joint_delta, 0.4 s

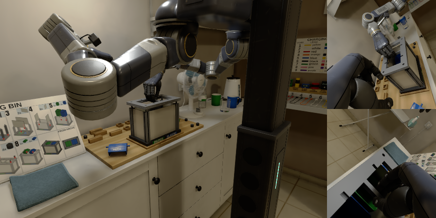R joints 30 67 -76 90 97 -77 -51, 419 0 221, 0 6 -100, -26 96 6, 4, tips 17 38 124, 22 58 125, 7 54 126, -13 51 122, -15 29 92. L joints 96 76 -68 105 131 -87 -57, 343 286 354, 9 -30 -95, -29 90 -31, 25, tips 15 -19 124, 15 -74 125, 6 -43 74, -10 -40 66, -21 -39 59. Torso joints 668. Base. Camera -317 658 449, 69 -67 -27, -70 -71 -2

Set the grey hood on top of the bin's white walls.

R504486492500488508492496t502530485i498483493m498487493r500500500l500500500 L500500500500500500500499t500500500i500500500m500500500r500500500l500500500 B500500500
